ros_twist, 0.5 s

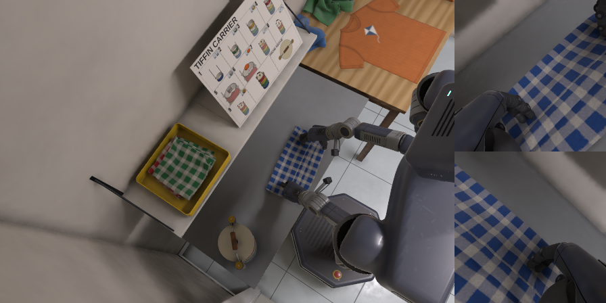R 347 -194 17, -2 5 -100, 97 26 -1, 79, tips 15 0 124, 24 93 126, 6 96 126, -10 40 66, -21 39 60. L 307 37 17, -1 -7 -100, -100 9 0, 69, tips 15 -5 124, 24 -88 125, 6 -91 126, -10 -40 66, -22 -39 60. Base. Camera 206 372 1484, 29 -21 -93, -82 -56 -13

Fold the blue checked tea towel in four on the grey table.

right_twist: {linear: {x: 0.011, y: -0.003, z: 0.043}, angular: {x: 0.00, y: 0.00, z: 0.01}}
right_gripper: {position: 0.066}
right_thumb: {thumb_x: 0.000, thumb_y: 0.010, thumb_z: 0.000}
right_index: {index_x: 0.000, index_y: -0.010, index_z: 0.000}
right_middle: {middle_x: -0.001, middle_y: -0.015, middle_z: 0.000}
right_ring: {ring_x: 0.000, ring_y: 0.000, ring_z: 0.000}
right_little: {little_x: -0.001, little_y: 0.000, little_z: -0.001}
left_twist: {linear: {x: 0.012, y: 0.002, z: 0.044}, angular: {x: 0.00, y: 0.00, z: -0.01}}
left_gripper: {position: 0.042}
left_thumb: {thumb_x: 0.001, thumb_y: -0.023, thumb_z: -0.001}
left_index: {index_x: -0.002, index_y: 0.017, index_z: 0.000}
left_middle: {middle_x: 0.000, middle_y: 0.017, middle_z: -0.003}
left_ring: {ring_x: 0.000, ring_y: 0.000, ring_z: -0.006}
left_little: {little_x: 0.001, little_y: 0.000, little_z: -0.005}
cmd_vel: {linear: {x: 0.000, y: 0.000}, angular: {z: 0.000}}
